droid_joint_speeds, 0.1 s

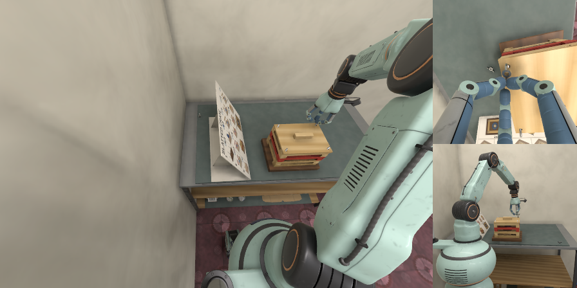R joints 28 30 93 0 47 -166, 486 -270 211, 7 -8 -99, -74 67 -11, 7, tips 0 -6 144, 7 7 142, -17 10 146. Torso joints 319. Base. Camera 38 206 737, 54 -3 -84, -5 -100 0

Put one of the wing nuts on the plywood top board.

[0.00, 0.02, 0.04, 0.00, -0.06, 0.00, 1.00, 0.000, 0.000, 0.000, 0.000, 0.000, 0.000, 0.000, 0.000, 0.000, 0.000, 0.000, 0.000, 0.00]
